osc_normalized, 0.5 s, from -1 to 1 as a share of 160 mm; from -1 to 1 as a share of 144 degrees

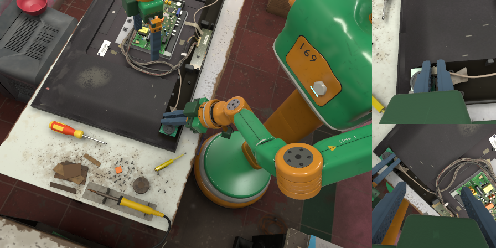R 383 -247 255, 0 0 -100, 0 -100 0, 80. L 379 -127 58, 50 -49 -71, -69 -73 1, 8. Camera 546 141 771, -27 -30 -92, -88 45 11

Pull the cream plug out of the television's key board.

[0.000, 0.000, 0.000, 0.000, 0.000, 0.000, -1.00, 0.085, -0.126, 0.097, 0.000, 0.000, 0.000, 1.00]
